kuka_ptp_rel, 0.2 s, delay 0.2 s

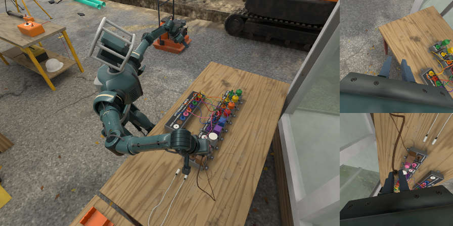R joints 117 58 -89 53 108 -95 86, 555 -463 322, 39 33 -86, -91 1 -41, 14. L joints 101 86 -62 118 78 -101 49, 408 450 306, 57 24 -79, 40 -92 1, 27. Torso joints 366. Base. Camera 507 -855 988, -13 66 -74, 99 15 -4

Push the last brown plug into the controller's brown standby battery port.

R: PTP_REL {A1 -0.06, A2 -0.08, A3 -0.01, A4 -0.19, A5 0.01, A6 0.01, A7 -0.11}
R: GRIP(0.0)
L: PTP_REL {A1 -0.01, A2 -0.10, A3 -0.02, A4 -0.04, A5 -0.05, A6 -0.03, A7 0.03}
SET_base({forward -18.6, left -13.3, turn_left -3.30})
